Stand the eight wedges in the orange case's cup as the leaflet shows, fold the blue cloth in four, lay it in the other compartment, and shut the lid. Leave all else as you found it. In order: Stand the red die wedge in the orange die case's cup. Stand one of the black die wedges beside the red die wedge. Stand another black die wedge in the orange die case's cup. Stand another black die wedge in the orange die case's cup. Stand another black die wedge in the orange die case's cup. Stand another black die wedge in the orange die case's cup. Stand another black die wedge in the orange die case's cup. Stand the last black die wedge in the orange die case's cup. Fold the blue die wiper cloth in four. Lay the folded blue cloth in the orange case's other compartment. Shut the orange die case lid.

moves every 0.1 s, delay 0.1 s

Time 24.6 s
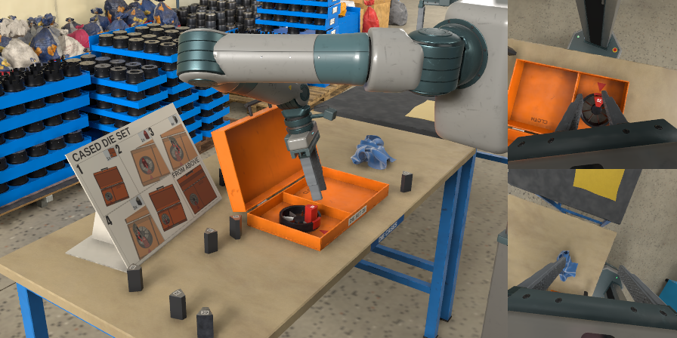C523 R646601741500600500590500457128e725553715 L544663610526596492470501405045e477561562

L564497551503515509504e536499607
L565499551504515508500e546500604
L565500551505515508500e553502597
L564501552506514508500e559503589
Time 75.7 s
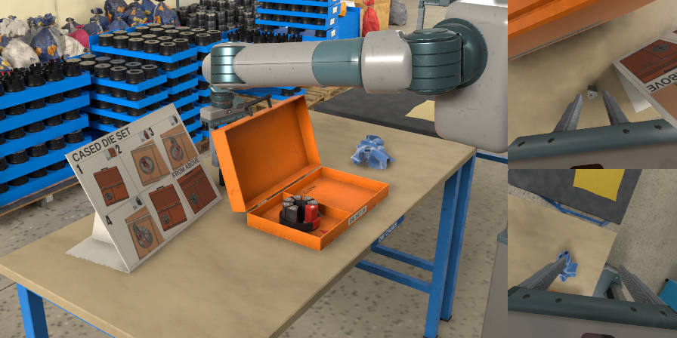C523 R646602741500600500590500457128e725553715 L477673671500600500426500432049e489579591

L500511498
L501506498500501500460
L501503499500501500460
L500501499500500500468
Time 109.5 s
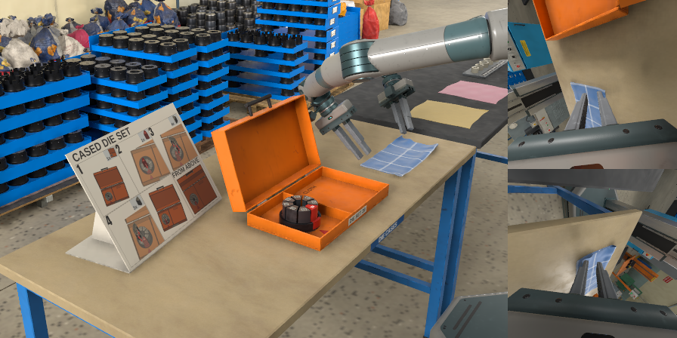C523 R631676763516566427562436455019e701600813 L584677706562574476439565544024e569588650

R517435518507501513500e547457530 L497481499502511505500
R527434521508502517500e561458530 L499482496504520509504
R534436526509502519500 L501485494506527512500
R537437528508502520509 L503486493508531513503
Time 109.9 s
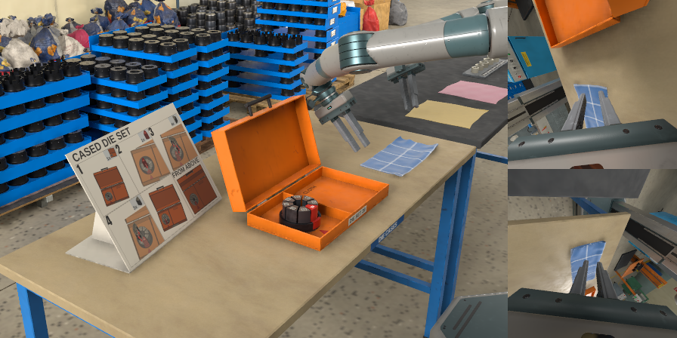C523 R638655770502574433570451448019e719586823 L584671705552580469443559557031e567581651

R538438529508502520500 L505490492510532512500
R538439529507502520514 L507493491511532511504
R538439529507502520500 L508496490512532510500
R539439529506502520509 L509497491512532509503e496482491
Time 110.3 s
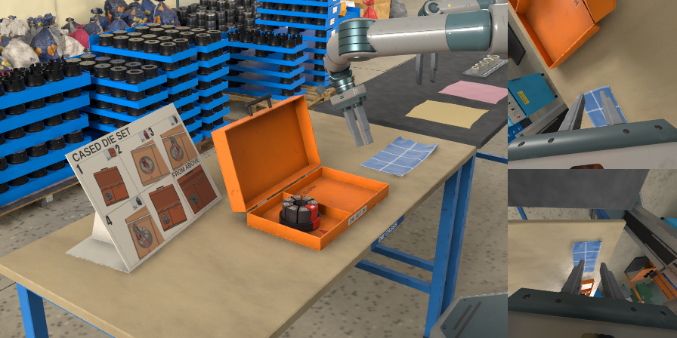C523 R650636780483578440578474443038e746575827 L585669703527589464461544581038e566574649

R539438530506502520500 L510498491513532507500
R540438529505502519508 L511499492514533506500
R540438529504502516500 L512500493515533504500
R539441527503501512505 L513500493515532503500
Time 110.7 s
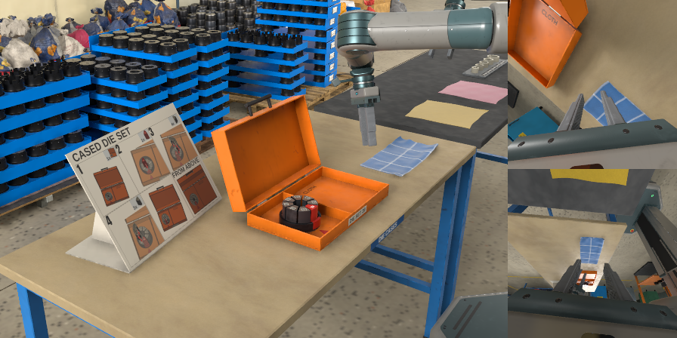C523 R663616791464576446579495439055e772568823 L589669701508596472491528595041e564569644

R534450522 L514501493515532501500
R527461517 L514501493515532500500
R516476509 L515501494515532499500e496498471
R508488504 L516500494515532497500e497498470
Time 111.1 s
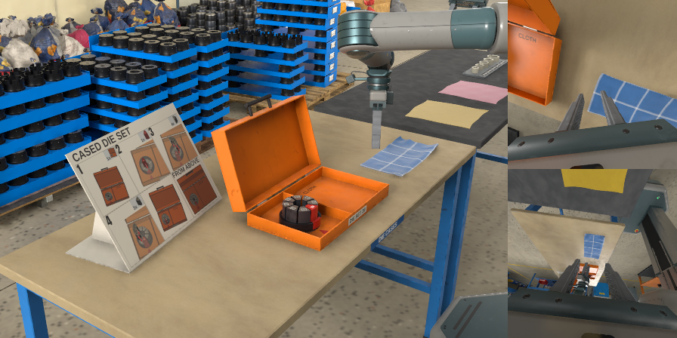C523 R672602797459575447579501439060e783564819 L593669699499599488526512596041e563569635

L517500494515532496500
L517499494514529495500
L515500493510520496500
L511499494
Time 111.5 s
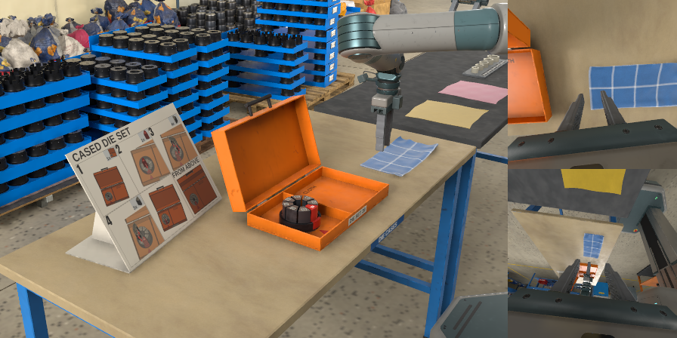C523 R673601798459575447579500439060e783564819 L598669697502600503556496583041e563569625

L507500496502504499500
hold
hold
hold
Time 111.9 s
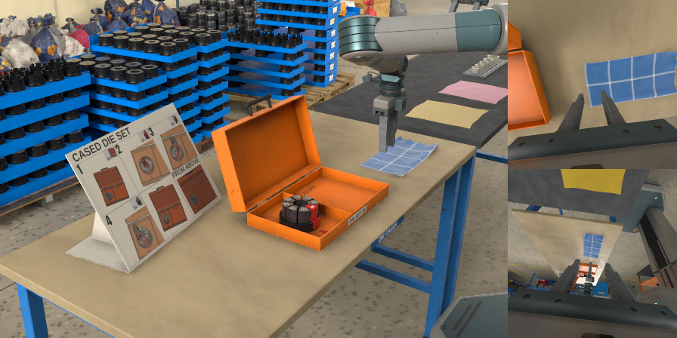C523 R673601798460575447579500439060e783564819 L600669697503600505559494580041e563569623

L500499498
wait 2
R500499498
R499499497 L499499498
hold
L499500497
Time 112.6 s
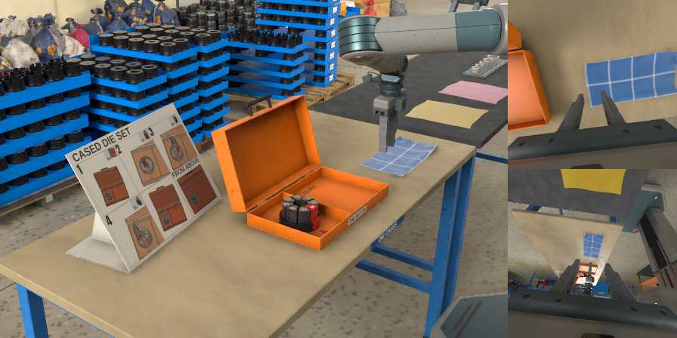C523 R673601798460575447579500439060e783564819 L600669696503600505559494581041e563569623

hold
L500500498
hold
hold
L499513500500500500503
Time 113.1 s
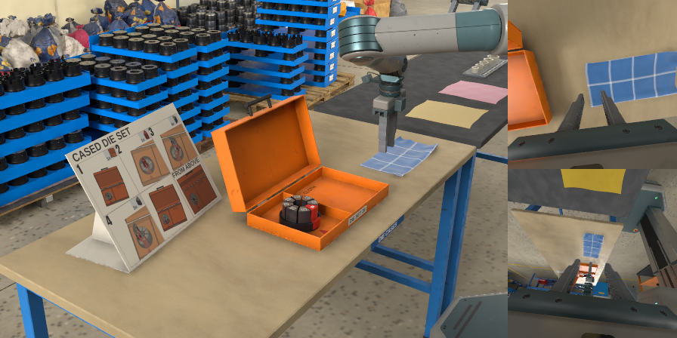C523 R673601798460575447579500439060e783564819 L600669696503600505559494581041e563569623

L498527501
L497539502
L497542502500499500500
L498537501
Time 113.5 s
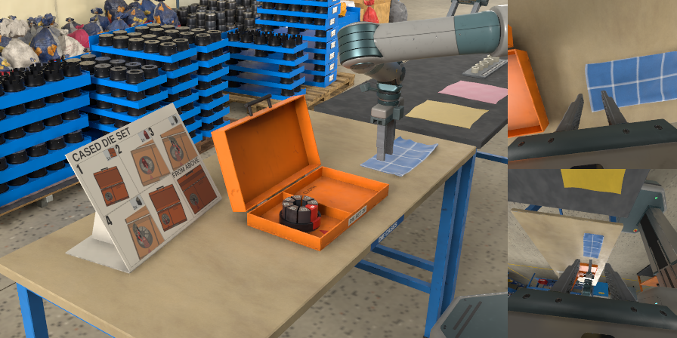C523 R673601798460575447579500439060e783564819 L599680697503600504559495581044e563576625

L499529500e503518507
L500520499e502512504
L500513499501500500500e502508504
L502508501e501505504
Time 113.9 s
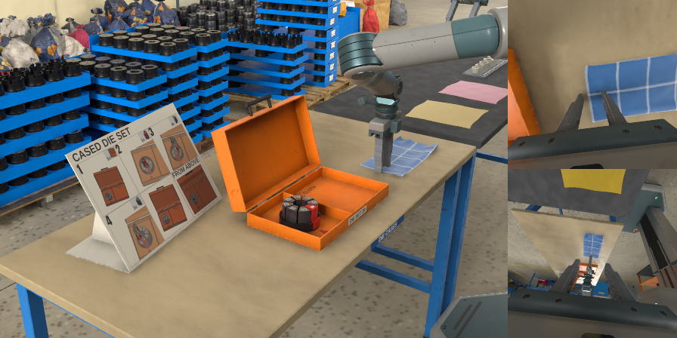C523 R673601797460575447579500439060e783564819 L598688697503600504558495581044e564581626

L503504503501500500485
L505504505
L508504509501500499480
L509504510
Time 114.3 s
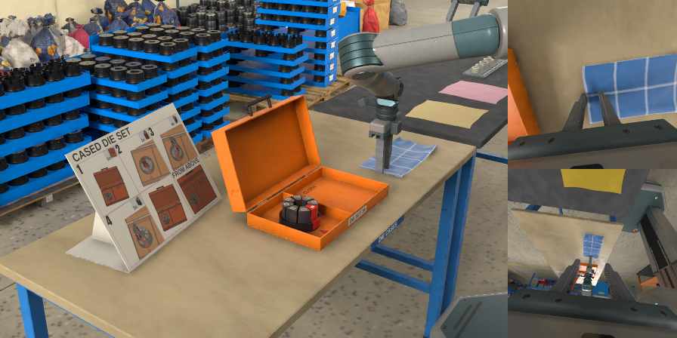C523 R673601797460575447579500439060e783564819 L599688699503600504558495581015e564581628

L506504506500500499492
R500498498 L504504503500500499492
hold
L501504498
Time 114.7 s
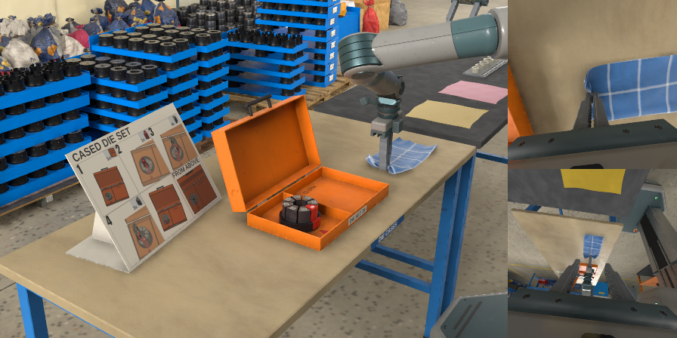C523 R673601797460575447579500439060e783564819 L601688701503600504558495581006e564582630

L502502499500500500500
L503494500497500503500
L505483503494500505500
L509468510492500506500
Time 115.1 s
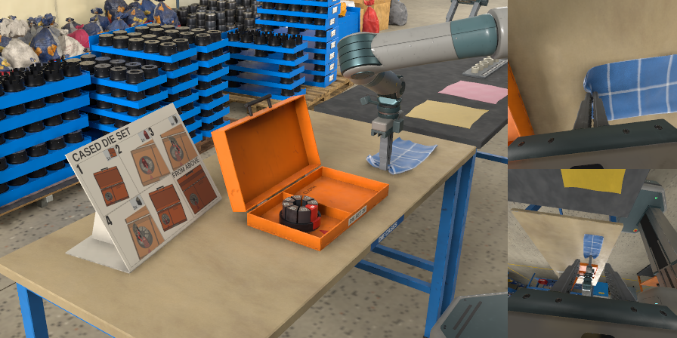C523 R672601797460575447579500439060e783564819 L601687701501600502558498581005e564581633

L514456518491500506495
L523449530489500507500
L531447540487501509500e520466588
L538454549484500511500e534470606
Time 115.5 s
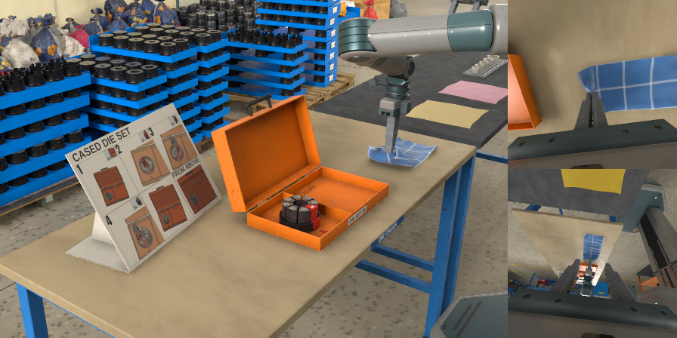C523 R673601797460575447579500439060e783564819 L607672709494599491558511581003e566572652

L540464553484500512500e545477608
Re499498502 L532478539487500510500
L518488521
L507495506
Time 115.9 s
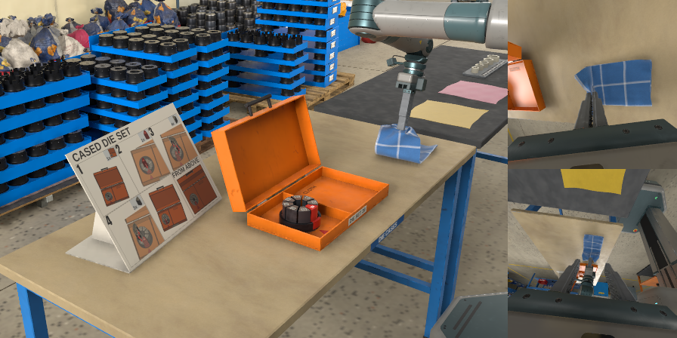C523 R673601798460575447579500439060e783563819 L618663724482595475556531577003e578566680

hold
hold
hold
hold
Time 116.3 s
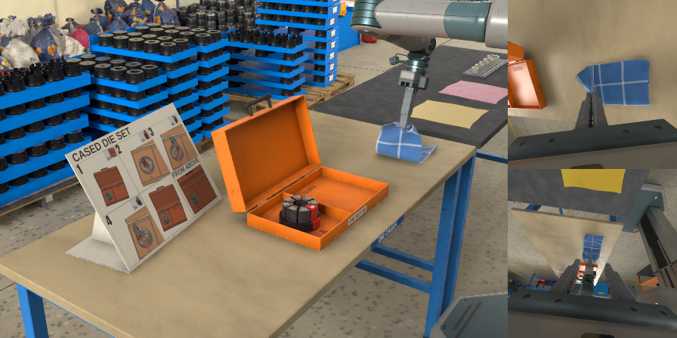C523 R672601797460575447580500439060e783563819 L618662724482595475556531577003e579565681

hold
L501500500
L500500499
hold
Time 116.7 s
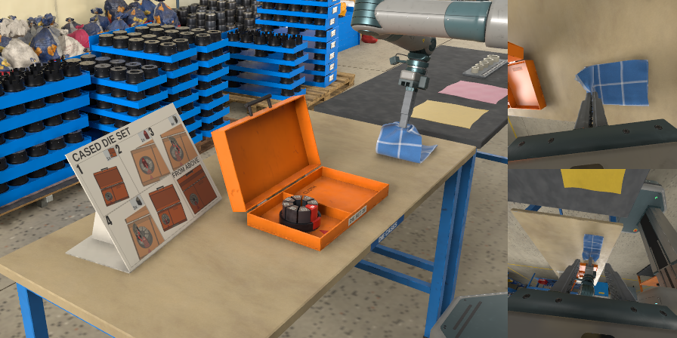C523 R673601797460575447579500439060e783563819 L618663724482595475556531577003e579566681

hold
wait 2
Le499509498
Le497518494
Le497528492
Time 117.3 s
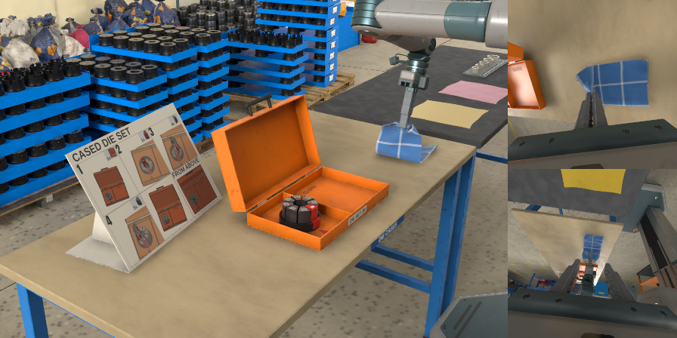C523 R673601797460575447579500439060e783564819 L618663725482595475556531577003e579568681

L506501507498500502500
L519507525492500506500e533523543
L532515542487500510500e559523572
L540527552484500512500e580531584
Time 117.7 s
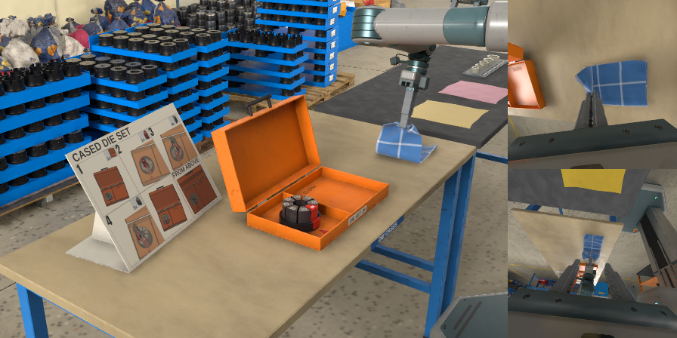C523 R672601797460575447579500439060e783564819 L621664729480594471555535576003e586576690

L540537552485501512500e588537576
L536542546487501511500
L529542536490501509500
L521536527493501507500e569542529
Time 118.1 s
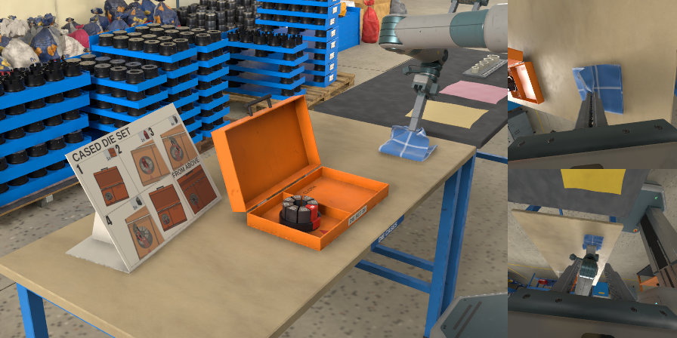C523 R673601798460575447579500439060e783564819 L633676745469583454549555567003e614588712

L514526518496501505500e550537515
L507515509e529524507
L502505502500501502517
L498499497
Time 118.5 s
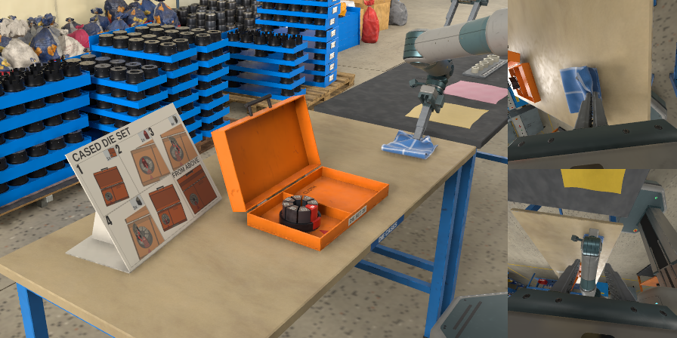C523 R673601797460575447579500439060e783564819 L638684751465579450546562564003e626597716

L498494496
L499491497
L502485501
L507479507
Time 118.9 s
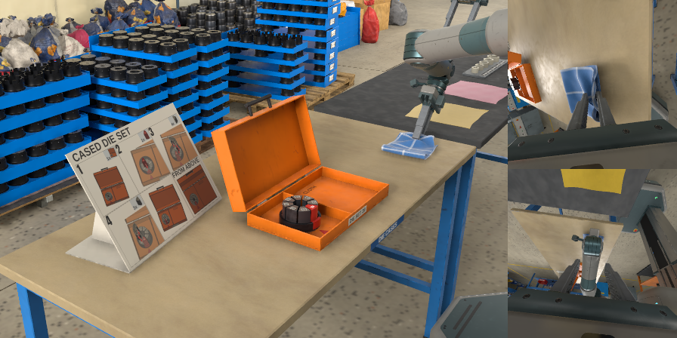C523 R673601797460575447579500439060e783564819 L637683751464579450546562564020e624595716

L507474508503500498508e496494500
L502470502510500493500e467484487
L493471491517500488508e438474471
L483477477522500484500e416471451
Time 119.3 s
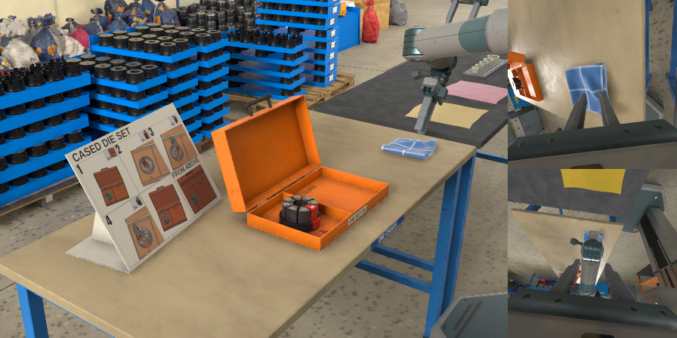C523 R673601798459575447579500439060e783564819 L639675753467583455549556567036e616590713

L476485466524499481506
L473492459525499480500
L472495457525499480500
L472496457526500480500
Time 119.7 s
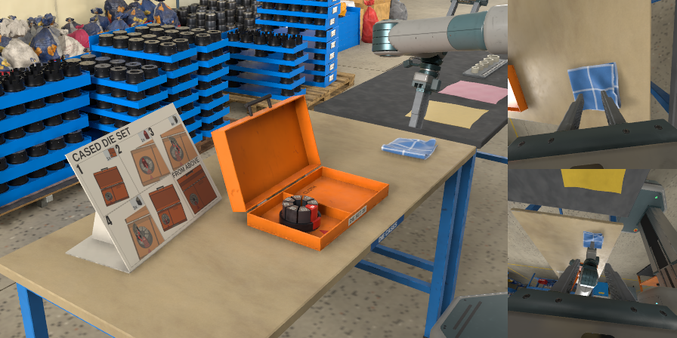C523 R672601797460575447579500439060e783563819 L631670743484597480557525578042e587585688

L473496458524500481500
L476496463517500486500
L481497470
L489498482504500497500
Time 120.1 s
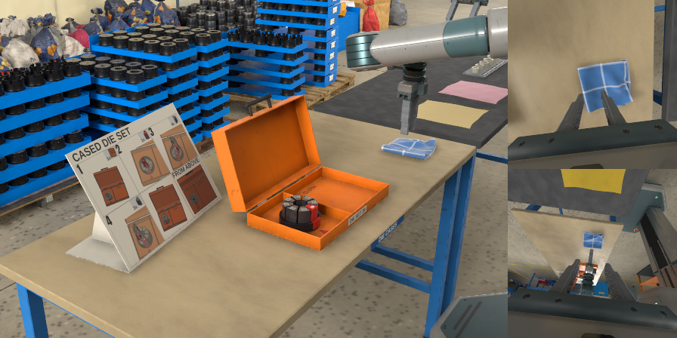C523 R672601797460575447579500439060e783563819 L622669731503600505559494581042e571587658

L495499491
hold
hold
hold
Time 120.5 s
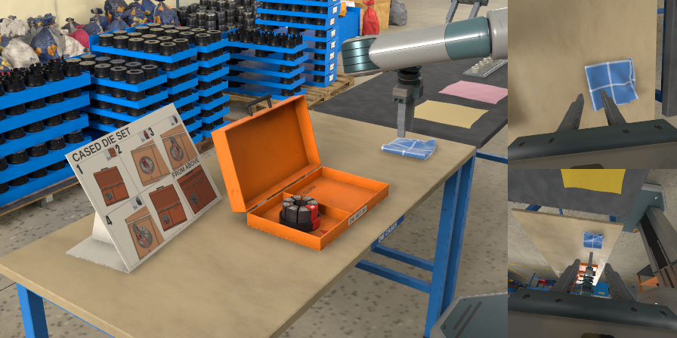C523 R673601798460575447579500439060e783564819 L621669728505600507559492581042e570587654

hold
hold
hold
L500498498
hold
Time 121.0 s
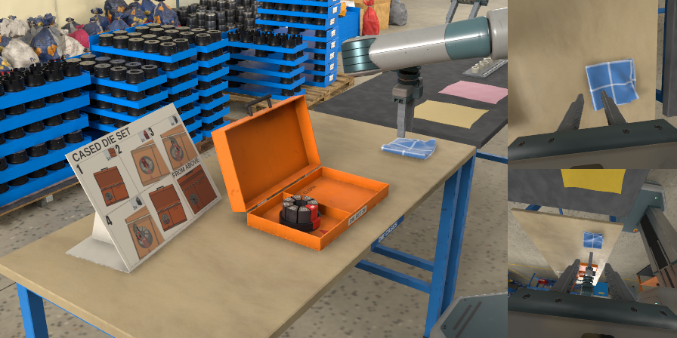C523 R673601797460575447579500439060e783563819 L620669728505600506559492581042e570587654

hold
L500499498
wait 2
L501514500500499500500
L502528502
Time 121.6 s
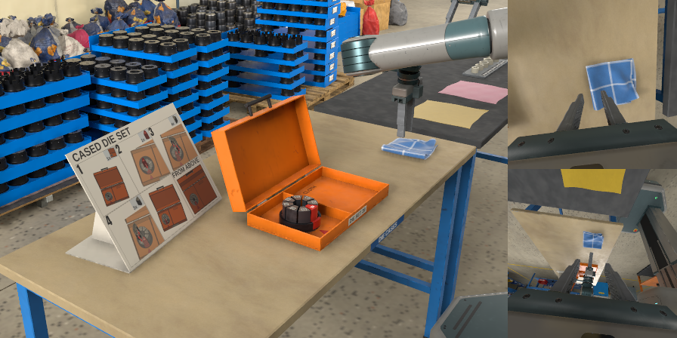C523 R673601797460575447579500439060e783563819 L620669727504600507559492581042e570588654

L504541503500498500500
L503543504500498500500
L503538502
L502530500
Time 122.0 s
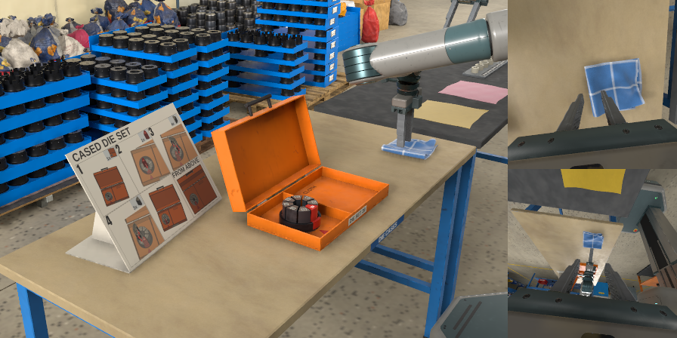C523 R673601797460575447579500439060e783563819 L621681729505600506557493582042e573596655

L501521499
L501513499
L501508501
L503505503500500500486
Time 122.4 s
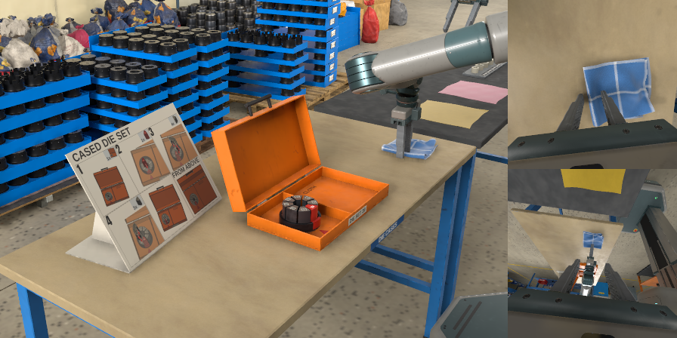C523 R673601797460575447579500439060e783563819 L621688729504600506557493582042e574599656

L504505505
L506505507501500499481
L506505506
L505505504500500500492
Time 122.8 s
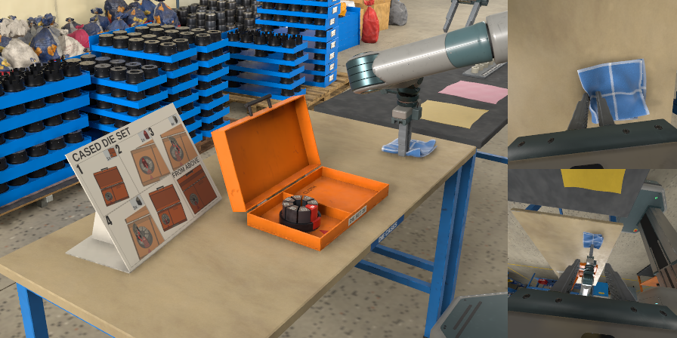C523 R673601797460575447579500439060e783564819 L622688731504600506557492582015e575600658

L504505502500500500492
L502505500500500500495
hold
L501504498
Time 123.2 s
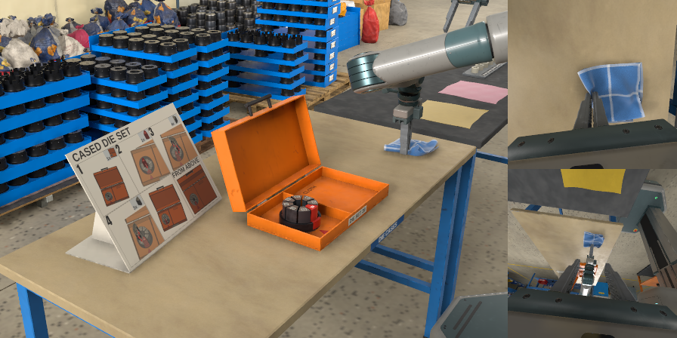C523 R673601797460575447579500439060e783564819 L623688732504600507557492582005e575600659

L499499496
L497492492
L489482483499500500490
L482474474
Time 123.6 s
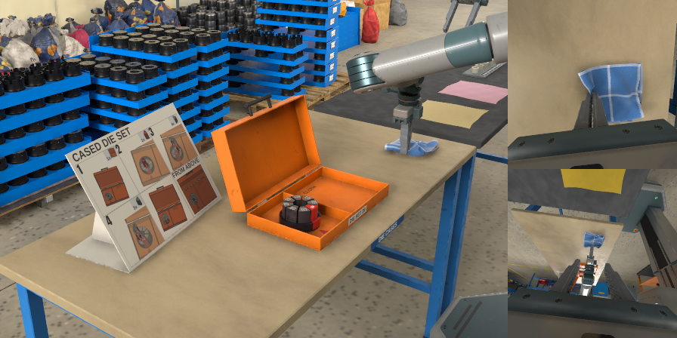C523 R673601798460575447579500439060e783564819 L623687731504600507557492582003e574598657

L475472466499501501500
L470475462499501501500
L467480460498501501500
L465485460
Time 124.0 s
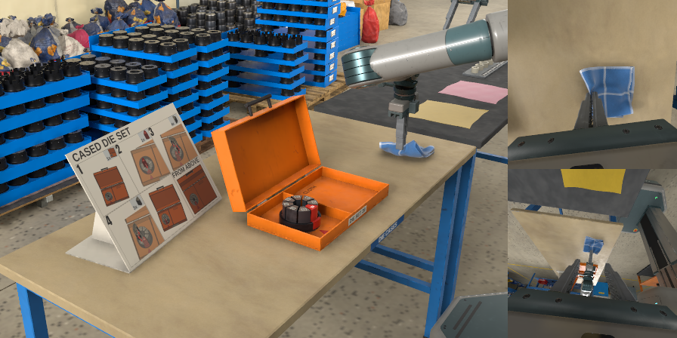C523 R673601797460575447579500439060e783563819 L615678721504600506557493582003e568591644

L464489459498501501500
L464491458498501501500
L463492458
L464493458498500501500e495484456
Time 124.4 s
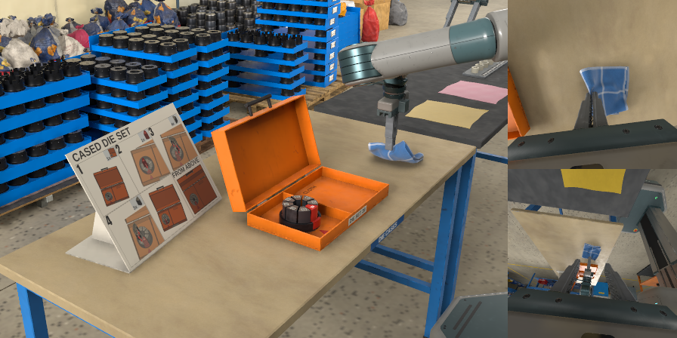C523 R673601797460575447579500439060e783563819 L603675708503600504558495581003e565586629

L464493458498500501500e497484456
L465493457e499484456
L465494456498501501500
L466495455498501501500
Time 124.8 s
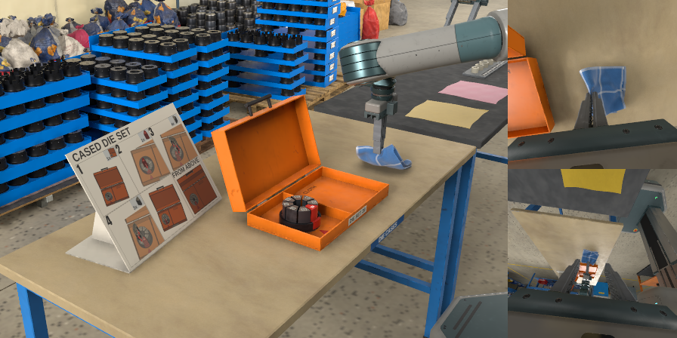C523 R673601797460575447579500439060e783564819 L591673694502600502558497581003e564581613

L467495455
L469495457499500502500
L478496469
L488497482499500501500
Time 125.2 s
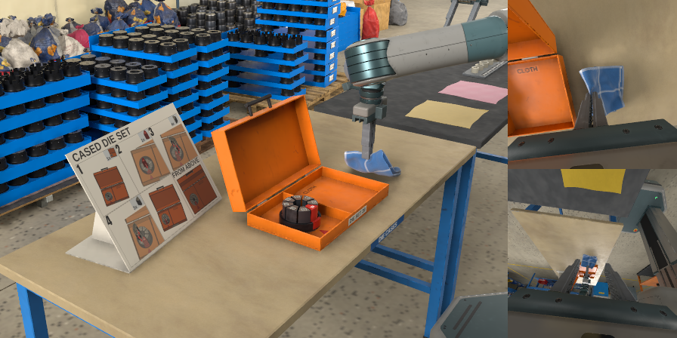C523 R673601797460575447579500439060e783564819 L581671680501600501559499581003e566578599

hold
hold
hold
hold
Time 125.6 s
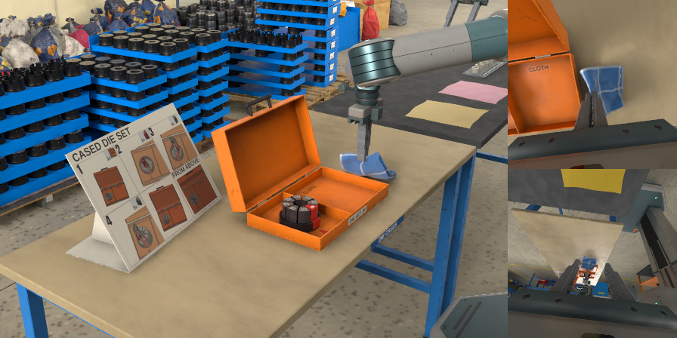C523 R673601797460575447579500439060e783564819 L579671678500600500559500581003e567577597

L492498488
L483496477
L475496465
L471497459e511489463
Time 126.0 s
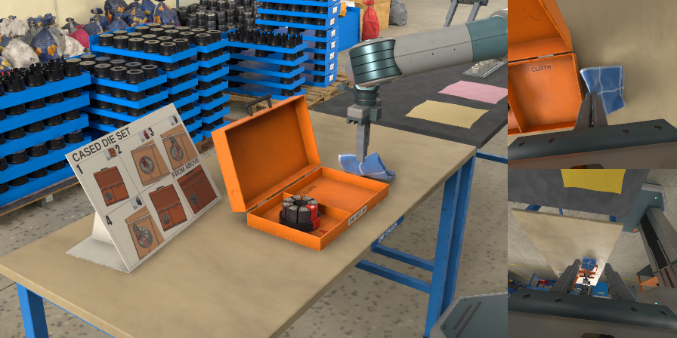C523 R673601797460575447579500439060e783564819 L576670674500600500559500581003e568576591

L469500457
L468504457500501501500
L468509456
L468514456
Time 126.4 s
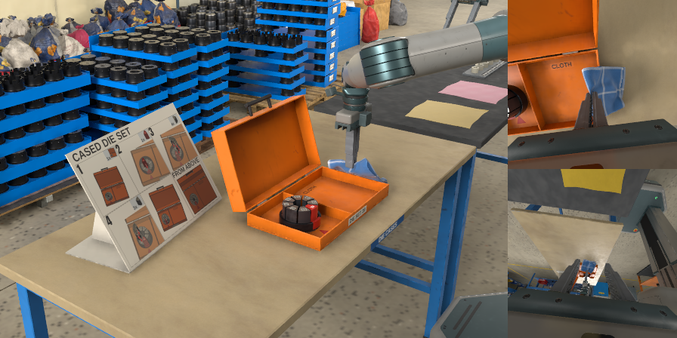C523 R673601797460575447579500439060e783564819 L566671660500600500559500580003e573574579

L469518457
L470521458
L472523461
L474522463
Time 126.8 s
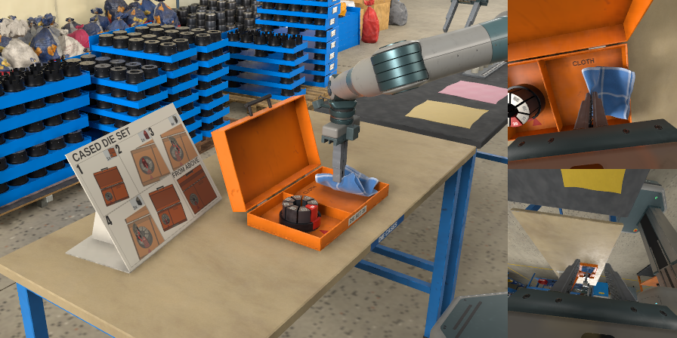C523 R673601797460575447579500439060e783564819 L555677647500600500560500580003e577575571

L478518469
L482514475
L489508484
L495503491500500500521
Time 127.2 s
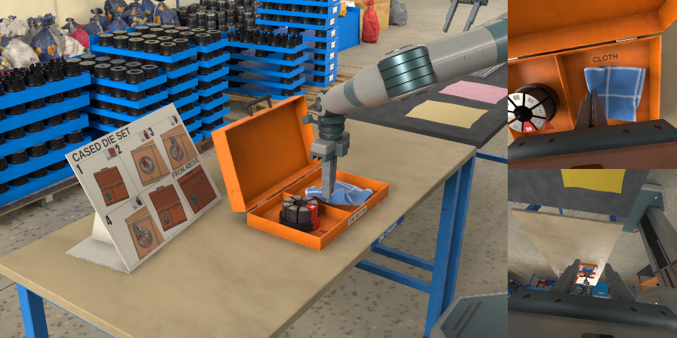C523 R672601797460575447579500439060e783564819 L548683637500600500560500580003e579576568

hold
L500497499
L500491500
L500482500e500490498
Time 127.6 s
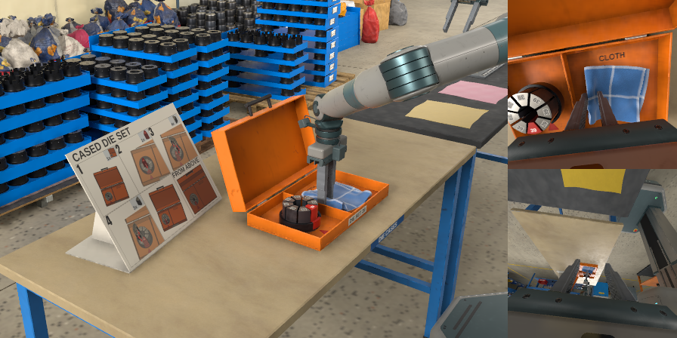C523 R672601797460575447579500439060e783564819 L547683635500600500560500580024e579576567

L501466500
L501451500500500500505
L500441500
L499437500500498500503
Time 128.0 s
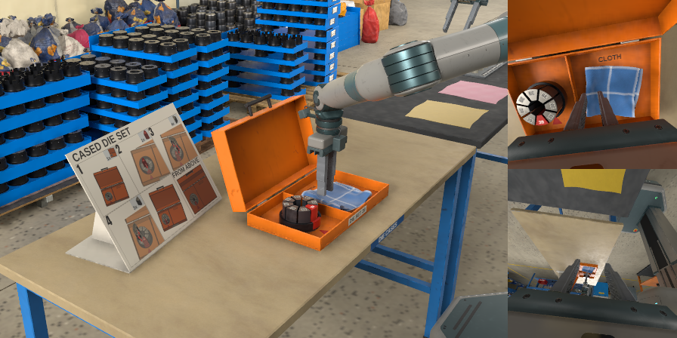C523 R672601797460575447579500439060e783564819 L547672636500600500560500580029e581570564

L497437502501491499500
L495437504502481499503
L492437507503471498500
L488438509504463498500
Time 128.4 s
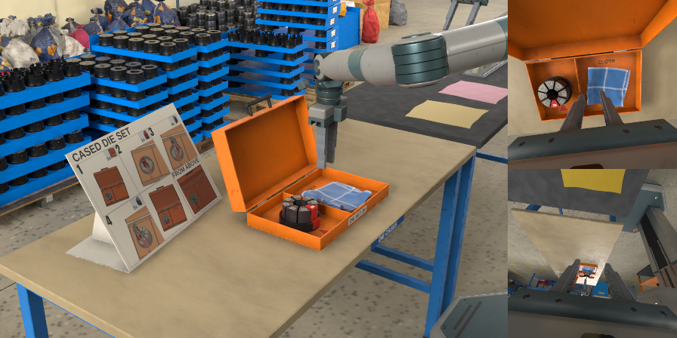C523 R672601797460575447579500439060e783564819 L546652637500600502550498587035e583566561

L483439512505458498500
L478442515506456498504e495485508
L471446519506455499500e492484512
L465451522506455500500
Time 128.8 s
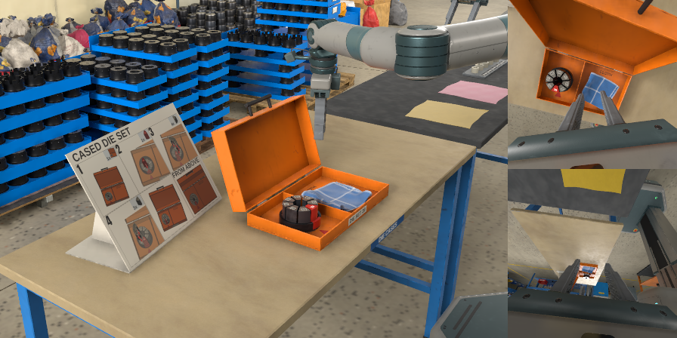C523 R672601797460575447579500439060e783563819 L540632641500600508505492600039e582561562

L459459525506455501500
L454465527506455502500
L450471530506455503500
L448475531505456504500
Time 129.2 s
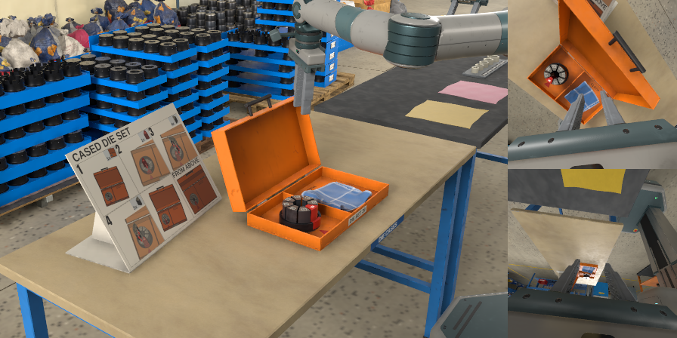C523 R672601797460575447579500439060e783564819 L526619649494599513456486589039e577557571

L447478531504462504500e480488543
L449481530503469504500e480487547
L459490524502481503500
L471499517501490503500
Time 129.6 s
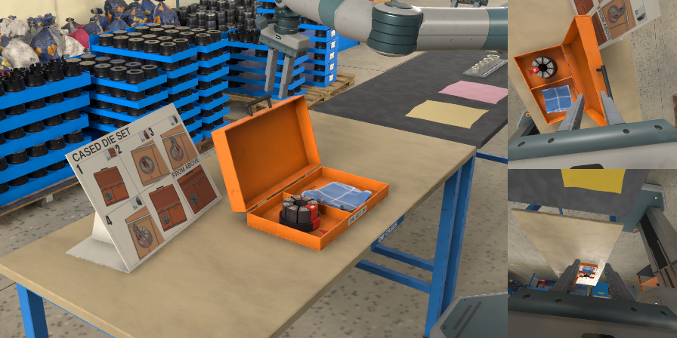C523 R672601797460575447579500439060e783564819 L509612659486598513424481562039e570554585

L484503508
hold
hold
hold
